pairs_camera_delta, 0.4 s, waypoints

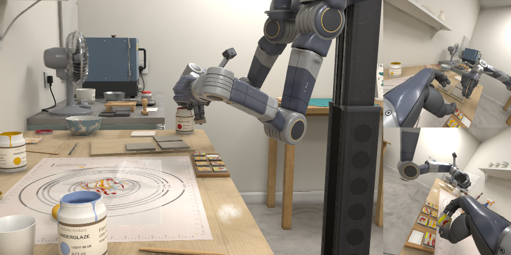R 27 -32 1423, 11 95 -29, -8 -28 -95, 33, tips 15 22 124, 24 70 125, 6 70 125, -10 42 56, -22 42 51. L 14 -85 1237, 20 36 91, 85 40 -34, 49, tips 15 -15 124, 24 -79 125, 7 -79 125, -10 -40 66, -21 -39 60. Base. Camera 1206, 0 -99 -17

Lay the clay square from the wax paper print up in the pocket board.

R: position x=+35 y=+47 z=-5 rotation rx=+22.5 ry=-7.4 rz=+6.0 grip=-14 thumb thumb_x=+1 thumb_y=+13 thumb_z=-3 index index_x=-1 index_y=-7 index_z=-1 middle middle_x=+0 middle_y=-7 middle_z=-2 ring ring_x=+0 ring_y=+0 ring_z=+0 little little_x=+0 little_y=+0 little_z=+0 | L: position x=+29 y=+17 z=-46 rotation rx=-9.8 ry=+7.5 rz=+23.3 grip=-1 thumb thumb_x=+0 thumb_y=+0 thumb_z=+0 index index_x=+0 index_y=+0 index_z=+0 middle middle_x=+0 middle_y=+0 middle_z=+0 ring ring_x=+0 ring_y=+0 ring_z=-1 little little_x=+0 little_y=+0 little_z=+0 | base forward=+0 left=+0 turn_left=+0.0
